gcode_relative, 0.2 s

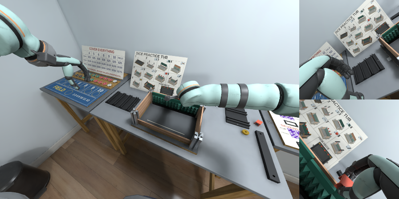R 598 -59 162, 31 -3 -95, 94 -10 31, 17, tips 13 24 104, 21 54 105, 5 55 105. L 429 332 322, 0 0 -100, -100 0 0, 40, tips 13 -13 105, 20 -65 106, 6 -66 106. Base. Camera 170 19 515, 72 17 -67, 20 -98 -3

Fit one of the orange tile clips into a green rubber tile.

T1 G91 G1 X7.4 Y14.5 Z-1.5 A-0.3 B-1.3 C-3.5 S2.7
T2 G91 G1 X0.0 Y0.0 Z0.0 A0.0 B0.0 C0.0 S40.6
